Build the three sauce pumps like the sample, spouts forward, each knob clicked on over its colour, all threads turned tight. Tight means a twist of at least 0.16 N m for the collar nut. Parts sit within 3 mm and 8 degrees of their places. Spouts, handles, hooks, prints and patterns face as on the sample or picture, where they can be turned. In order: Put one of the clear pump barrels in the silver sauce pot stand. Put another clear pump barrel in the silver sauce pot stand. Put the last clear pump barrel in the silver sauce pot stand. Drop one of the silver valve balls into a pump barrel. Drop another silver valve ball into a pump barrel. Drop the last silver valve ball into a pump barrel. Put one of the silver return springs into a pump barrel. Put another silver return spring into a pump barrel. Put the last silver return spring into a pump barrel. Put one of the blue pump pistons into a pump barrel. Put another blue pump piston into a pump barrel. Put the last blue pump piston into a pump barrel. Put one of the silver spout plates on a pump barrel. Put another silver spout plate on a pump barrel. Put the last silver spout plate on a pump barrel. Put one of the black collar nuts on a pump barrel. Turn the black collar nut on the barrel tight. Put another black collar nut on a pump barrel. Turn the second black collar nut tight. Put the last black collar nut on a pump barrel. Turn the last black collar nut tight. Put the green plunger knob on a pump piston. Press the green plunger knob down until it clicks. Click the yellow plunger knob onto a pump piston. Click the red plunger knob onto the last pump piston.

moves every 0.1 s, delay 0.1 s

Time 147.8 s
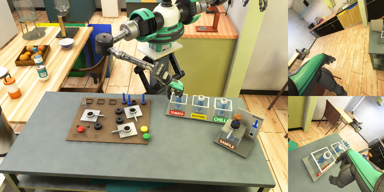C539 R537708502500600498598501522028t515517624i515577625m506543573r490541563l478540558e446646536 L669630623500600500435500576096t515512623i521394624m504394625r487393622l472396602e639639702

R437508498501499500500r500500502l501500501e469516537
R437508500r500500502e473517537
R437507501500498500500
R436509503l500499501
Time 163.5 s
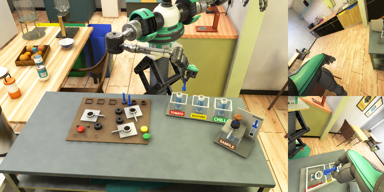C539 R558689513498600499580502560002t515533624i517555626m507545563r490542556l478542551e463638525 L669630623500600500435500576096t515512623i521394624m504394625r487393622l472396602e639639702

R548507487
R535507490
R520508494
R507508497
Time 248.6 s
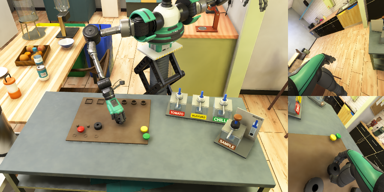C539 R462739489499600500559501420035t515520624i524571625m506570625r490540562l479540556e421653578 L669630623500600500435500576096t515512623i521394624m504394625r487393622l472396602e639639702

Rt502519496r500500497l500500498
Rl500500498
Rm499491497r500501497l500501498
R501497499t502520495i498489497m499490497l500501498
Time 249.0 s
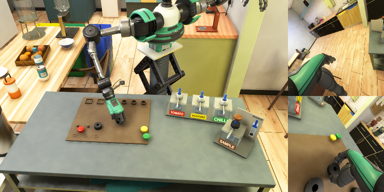C539 R462739489499600500559501420035t515520624i524571625m507570625r490540559l479540553e421653578 L669630623500600500435500576096t515512623i521394624m504394625r487393622l472396602e639639702

R501490499r500501498
R510482497500498500500
R524475494500495500500t502521495m500491497r499501499l500501499
R540473491500491500500
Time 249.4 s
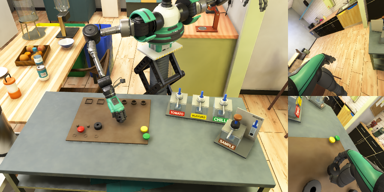C539 R464734488499600500561501421035t515520624i524570625m506570625r491541557l479541552e421652578 L669630623500600500435500576096t515512623i521394624m504394625r487393622l472396602e639639702

R551475489500487500500
R557479489500484500500r500501499e508501469
R559481490500484499500e512502466
R560483491500484499500e516501462
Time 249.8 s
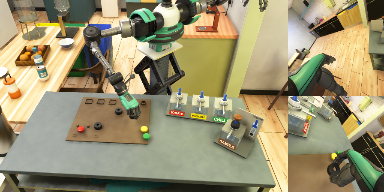C539 R485724484499600499575501433035t515520624i524570625m506570625r490542556l478542551e423650569 L669630623500600500435500576096t515512623i521394624m504394625r487393622l472396602e639639702

R561484493500484500500
R561485495500483500500
R561485496500484500500
R561485498500484500500
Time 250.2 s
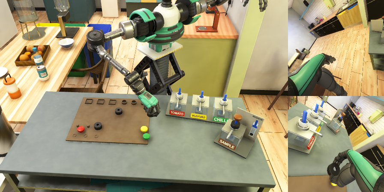C539 R510718482499600499588501452035t515520624i524570625m506570625r490542556l478542551e431650553 L669630623500600500435500576096t515512623i521394624m504394625r487393622l472396602e639639702

R561485500500484500500
R561485502500483499500
R561485503500484499500
R561485505499484500500
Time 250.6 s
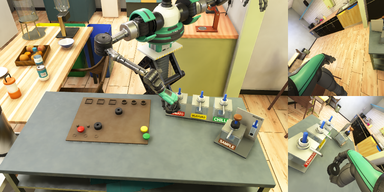C539 R535712482499600500597501474035t515520624i524570625m506570625r490542556l478542551e444647537 L669630623500600500435500576096t515512623i521394624m504394625r487393622l472396602e639639702

R560485507499484500500e543491472
R560486508500484500500e548490474
R560485509500484499500e549492478
R560486512500484499500e550496482
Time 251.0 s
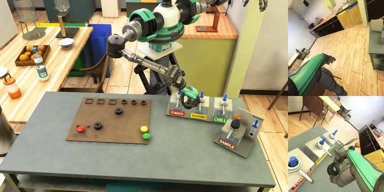C539 R560706485499600499600501496035t515520624i524570625m506570625r490542556l478542551e461644526 L669630623500600500435500576096t515512623i521394624m504394625r487393622l472396602e639639702

R559485514500484500500e552496486
R559485515499484500500e556496489
R559486517499484500500e556498494
R558488518500485499500e557500498
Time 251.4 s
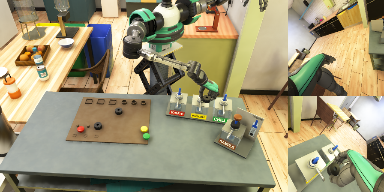C539 R584700491499600499598501519035t515520624i524570625m506570625r490542556l478542551e483642520 L669630623500600500435500576096t515512623i521394624m504394625r487393622l472396602e639639702

R557490519500487499500e556499503
R550494518499490500500
R539500515499494500500
R524507510
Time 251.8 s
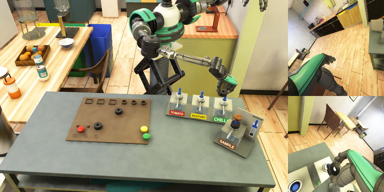C539 R606697498499600499593502536035t515520624i524570625m506570625r490542556l478542551e506642520 L669630623500600500435500576096t515512623i521394624m504394625r487393622l472396602e639639702

R510511504
R501511501
R498507499
R499503499
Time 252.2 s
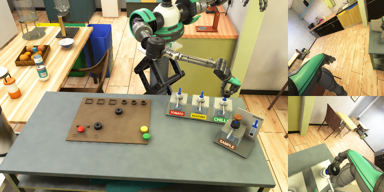C539 R610701500499600498593501537035t515520624i524570625m506570625r490542556l478542551e512645522 L669630623500600500435500576096t515512623i521394624m504394625r487393622l472396602e639639702

Rt501521495r500501500
hold
hold
hold
